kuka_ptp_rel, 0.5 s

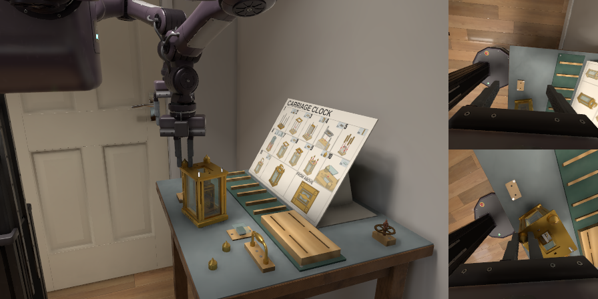R joints 91 4 -110 109 -71 -6 121, 319 36 148, 0 0 -100, 95 -31 0, 17. L joints 113 62 -122 136 -75 -1 71, 331 230 221, 0 0 -100, 100 1 0, 91. Torso joints 881. Base. Camera 168 -739 411, 30 91 -28, 95 -32 0

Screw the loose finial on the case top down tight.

R: PTP_REL {A1 -0.51, A2 0.58, A3 0.77, A4 0.03, A5 -0.71, A6 -0.11, A7 12.29}
R: GRIP(0.3)
L: PTP_REL {A1 0.22, A2 0.06, A3 0.12, A4 0.07, A5 -0.18, A6 0.28, A7 0.03}
SET_torso({t1 -1.5})
